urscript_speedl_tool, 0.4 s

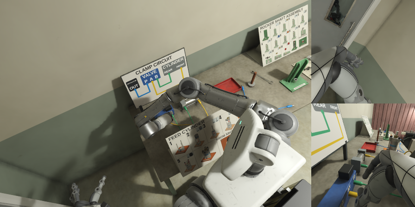R -122 1064 616, -6 83 55, 92 -16 35, 12, tips 16 31 122, 18 71 123, 7 47 80, -11 44 71. L -407 759 162, -25 32 91, 96 -1 27, 104, tips 9 10 133, 25 -112 135, 6 -113 135, -11 -113 131. Base. Camera 1990, -14 82 56, 99 17 0

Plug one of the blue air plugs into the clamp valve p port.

speedl(in_tool([0.048, 0.138, -0.017, -0.05, -0.01, 0.07]), a=5) # right
rq_move(222) # right
set_thumb([0.000, 0.000, 0.000]) # right
set_index([0.000, 0.000, 0.000]) # right
set_middle([0.000, 0.000, 0.000]) # right
set_ring([0.000, 0.000, 0.000]) # right
speedl(in_tool([0.000, -0.001, 0.000, 0.00, 0.00, 0.00]), a=5) # left
rq_move(0) # left
set_thumb([0.000, 0.000, 0.000]) # left
set_index([0.000, 0.000, 0.000]) # left
set_middle([0.000, 0.000, 0.000]) # left
set_ring([0.000, 0.000, 0.000]) # left
set_base([0.000, 0.000, 0.000])
